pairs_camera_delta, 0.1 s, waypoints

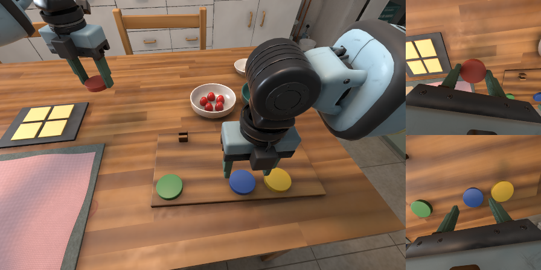R 88 70 377, 0 64 77, 100 -6 4, 69. L -261 -135 464, 1 65 76, 98 15 -14, 55. Base. Head 0 50. Camera 407, 0 -64 -77

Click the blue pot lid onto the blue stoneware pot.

R: position x=+0 y=+8 z=+10 rotation rx=-0.3 ry=+0.0 rz=+0.3 | L: position x=+0 y=+0 z=+0 rotation rx=+0.0 ry=-0.3 rz=-0.7 grip=-9 | base forward=+0 left=+0 turn_left=+0.0 | head pan=+0.2 tilt=-0.2
